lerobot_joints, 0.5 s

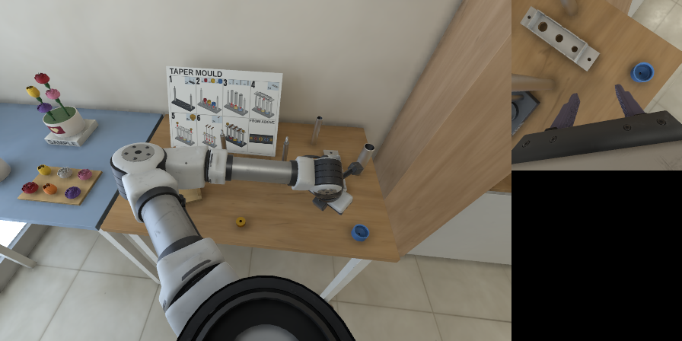R joints -48 86 103 132 120 66 -49, 642 -170 866, 31 -28 -91, -66 -76 1, 65. Torso joints 671. Base. Head 6 50. Camera 247 8 1458, 64 7 -77, 10 -99 0
{"j1.pos": -48.2, "j2.pos": 86.2, "j3.pos": 102.8, "j4.pos": 131.8, "j5.pos": 119.9, "j6.pos": 65.6, "j7.pos": -49.0, "grip.pos": 59, "t1.pos": 670.6, "forward.pos": 0.0, "left.pos": 0.0, "turn_left.pos": 0.0, "pan.pos": 5.8, "tilt.pos": 50.0}

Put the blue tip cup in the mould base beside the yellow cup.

{"j1.pos": -38.5, "j2.pos": 86.1, "j3.pos": 102.8, "j4.pos": 130.0, "j5.pos": 115.5, "j6.pos": 61.5, "j7.pos": -35.6, "grip.pos": 59, "t1.pos": 670.6, "forward.pos": -0.1, "left.pos": 0.3, "turn_left.pos": 0.0, "pan.pos": 5.8, "tilt.pos": 50.0}
